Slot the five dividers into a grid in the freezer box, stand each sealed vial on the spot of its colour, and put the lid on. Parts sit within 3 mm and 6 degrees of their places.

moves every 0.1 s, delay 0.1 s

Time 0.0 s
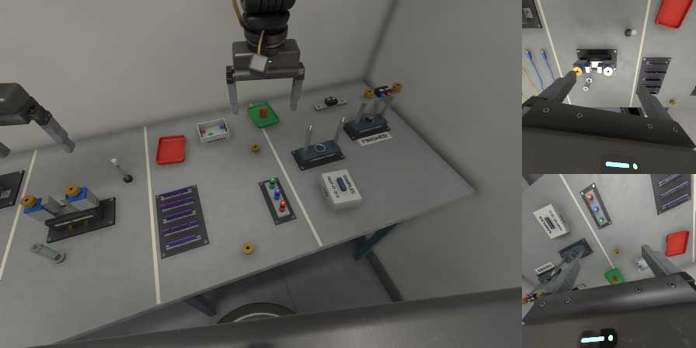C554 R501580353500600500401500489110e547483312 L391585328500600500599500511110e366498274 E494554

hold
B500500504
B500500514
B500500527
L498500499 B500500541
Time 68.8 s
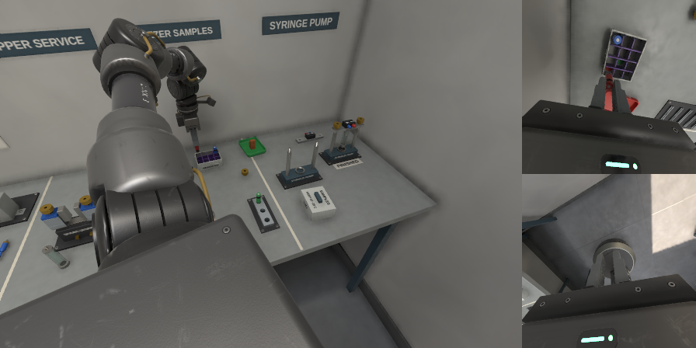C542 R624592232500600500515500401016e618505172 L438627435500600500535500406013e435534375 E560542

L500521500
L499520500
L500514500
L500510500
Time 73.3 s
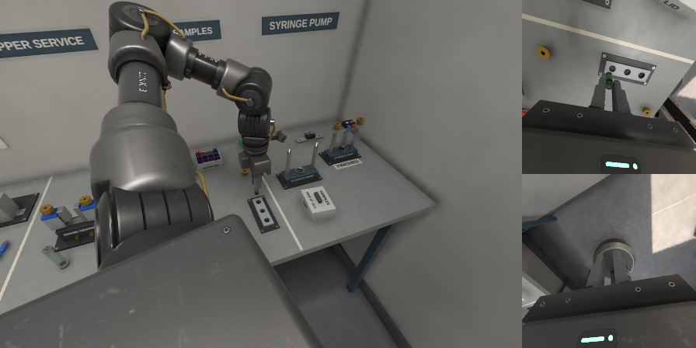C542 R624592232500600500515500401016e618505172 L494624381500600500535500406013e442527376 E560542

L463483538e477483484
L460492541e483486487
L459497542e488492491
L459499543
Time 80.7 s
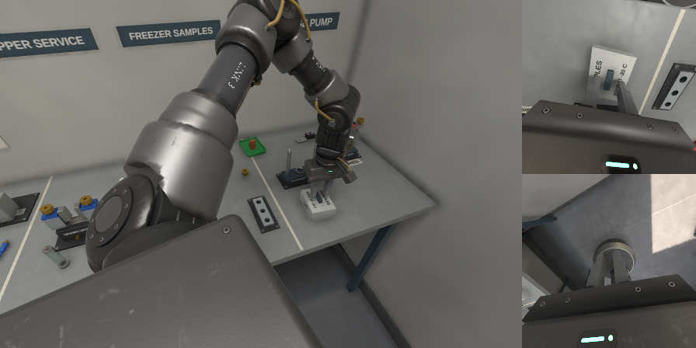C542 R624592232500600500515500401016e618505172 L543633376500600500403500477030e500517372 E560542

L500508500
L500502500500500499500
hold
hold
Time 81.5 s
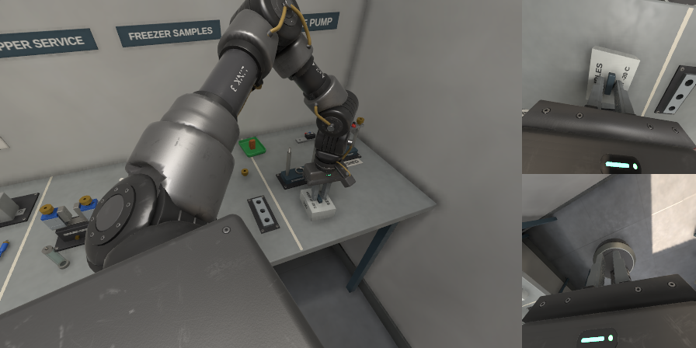C542 R624592232500600500515500401016e618505172 L543636376500600500403500477013e501520373 E560542

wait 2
L500498500500500500496
L500490500500500500504
L499479500500498500500
L493467500500492500500
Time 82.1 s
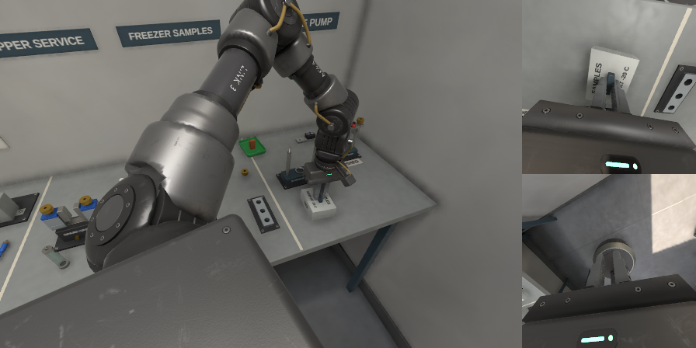C542 R624592232500600500515500401016e618505172 L543634376500600500403500477011e500519372 E560542

L485461500500485500500
L476467499500482500500
L470478500500481501500
L465488500500481501500
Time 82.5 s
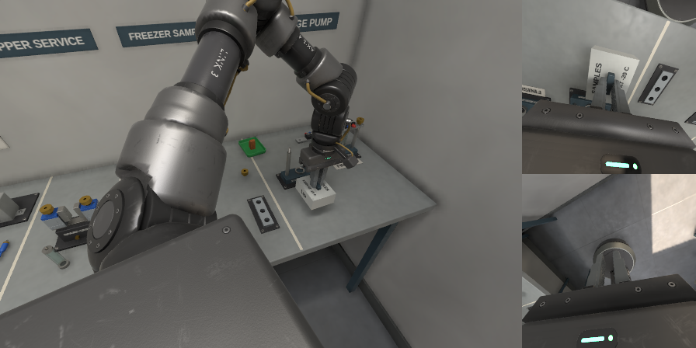C542 R624592232500600500515500401016e618505172 L538620376501600500408501460011e489510372 E560542

L460494502500481500500
L454497505500481500500
L449499509499482501500
L447500516500482501500
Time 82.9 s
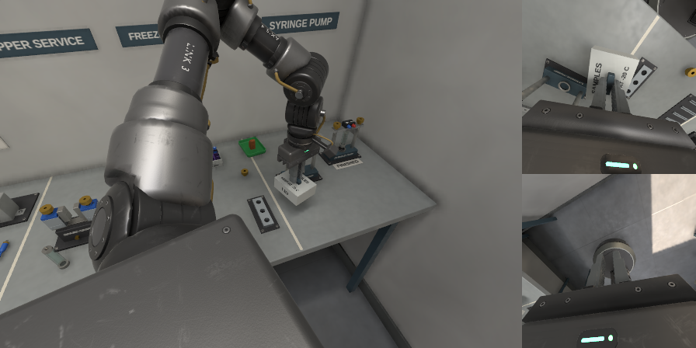C542 R624592232500600500515500401016e618505172 L521617377501600500423501436011e471509373 E560542

L450500522500483500500
L458500524500483500500
L464500524500482501500
L467500525500481501500
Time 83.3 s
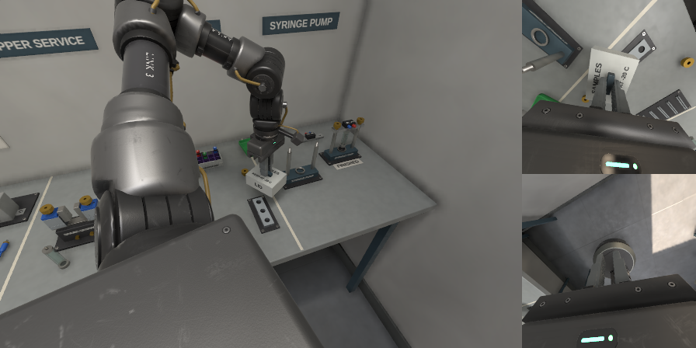C542 R624592232500600500515500401016e618505172 L501617385501600500442500419011e449515373 E560542

L467500527500481501500
L466500530501480501500
L465499533501480501500
L464499535501481500500
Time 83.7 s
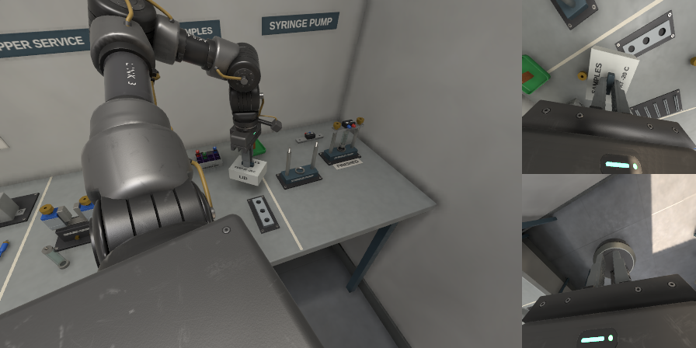C542 R624592232500600500515500401016e618505172 L487617396500600499467500406011e437521372 E560542

L464499537500481500500
L464500538500481501500
L464500538501481501500
L466500535501480501500
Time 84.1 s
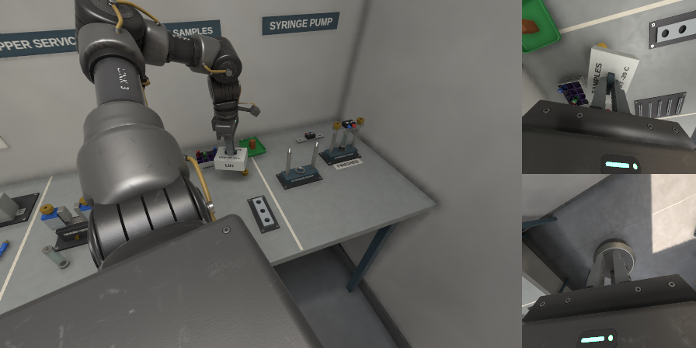C542 R624592232500600500515500401016e618505172 L472617411501600499494499400011e432523371 E560542

L471499530501481500500
L477500525500481500500
L481500521500482501500
L480501521500487501500
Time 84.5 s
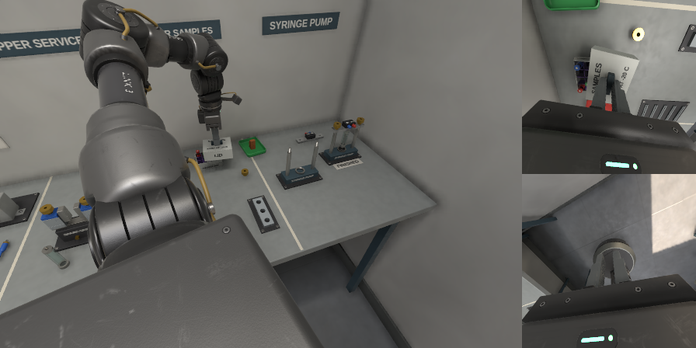C542 R624592232500600500515500401016e618505172 L459617424501600500522499403011e433526372 E560542

L478502524501493500500
L482504519
L490505511501499500500
L496503504
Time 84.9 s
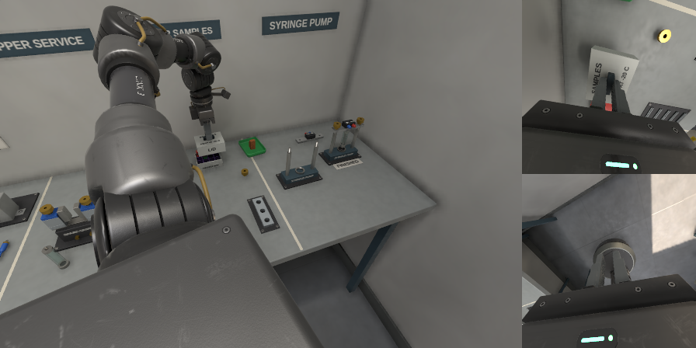C542 R624592232500600500515500401016e618505172 L451618433501600500534499406011e437529374 E560542

hold
hold
hold
hold
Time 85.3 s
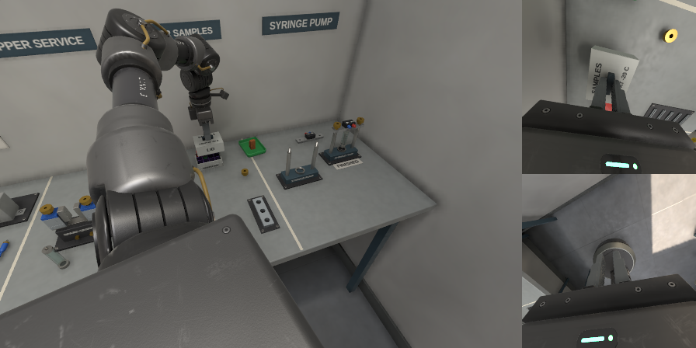C542 R624592232500600500515500401016e618505172 L450619434500600500535500406011e437530375 E560542

L496502498
L493506497
L493511497
L496515498
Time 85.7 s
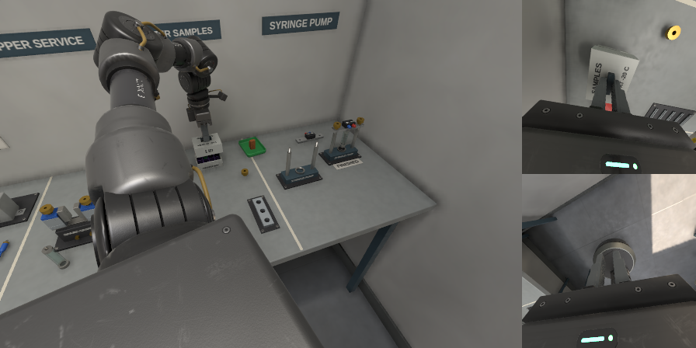C542 R624592232500600500515500401016e618505172 L448621433500600500535500406011e436531375 E560542

L498517499
L500517500
L500515500
L500513499
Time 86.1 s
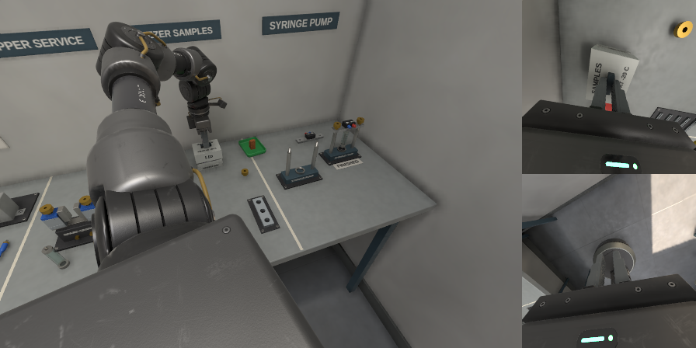C542 R624592232500600500515500401016e618505172 L448628433500600500535500406011e435535375 E560542

L500510500
L500508500
hold
hold
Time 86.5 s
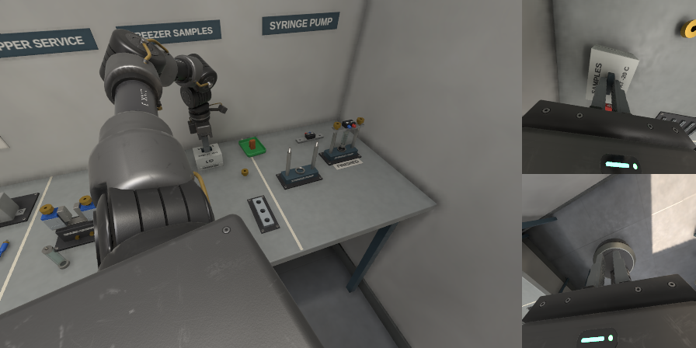C542 R624592232500600500515500401016e618505172 L448632433500600500535500406011e435538376 E560542

L500501500500500500529
hold
hold
hold
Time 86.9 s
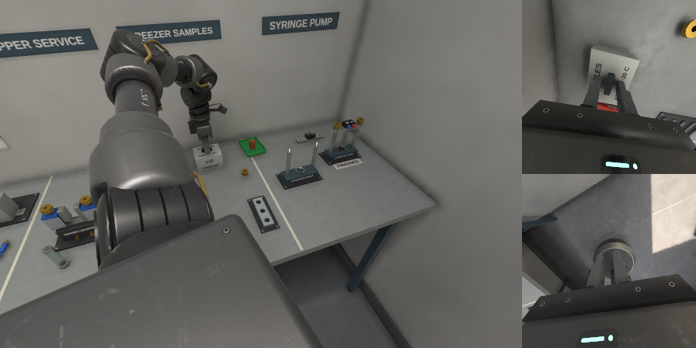C542 R624592232500600500515500401016e618505172 L447632433500600500535500406035e435538376 E560542

L500498499
L500492499
L501484500
L500472500
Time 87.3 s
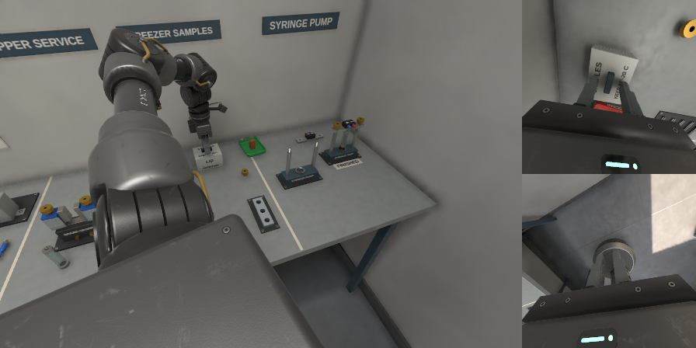C542 R624592232500600500515500401016e618505172 L448630433500600500535500406040e435537376 E560542

L500463500
L500462500
L500468499
L500478499
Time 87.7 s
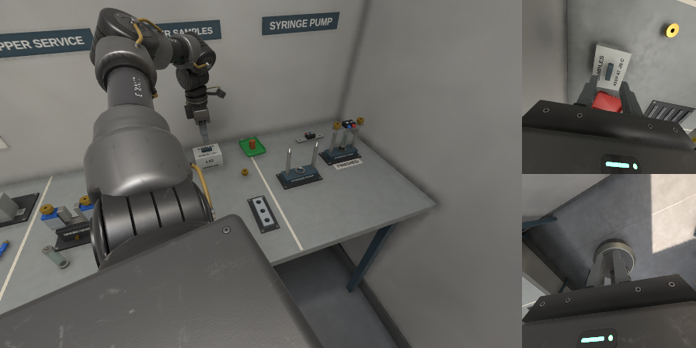C542 R624592232500600500515500401016e618505172 L448616433500600500535500406040e435529374 E560542

L500486500
L500493500
hold
hold
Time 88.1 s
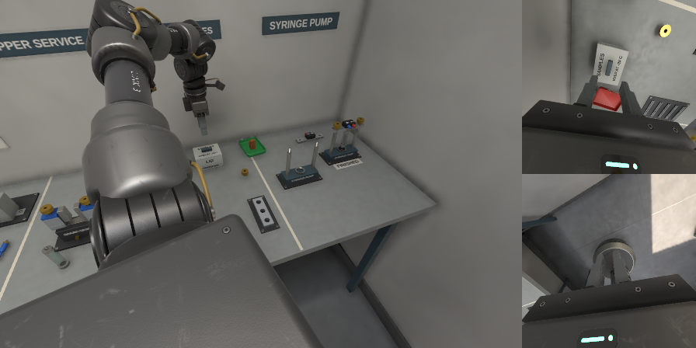C542 R624592232500600500515500401016e618505172 L448611433500600500535500406040e436525373 E560542

L500500500
hold
hold
hold
hold
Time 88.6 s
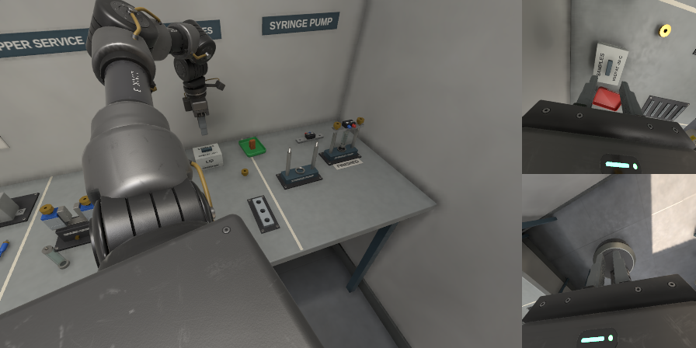C542 R624592232500600500515500401016e618505172 L448611433500600500535500406040e436525373 E560542

hold
hold
hold
hold
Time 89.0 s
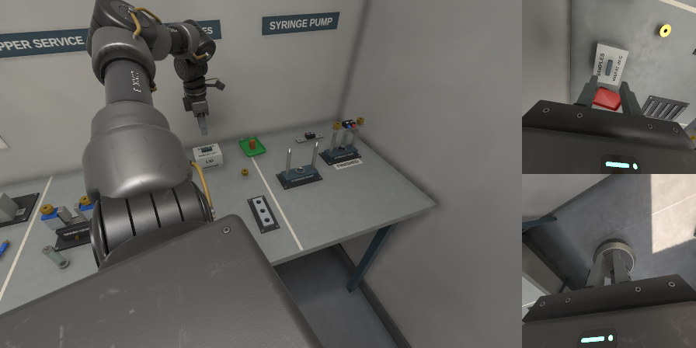C542 R624592232500600500515500401016e618505172 L448611433500600500535500406040e436525373 E560542

hold
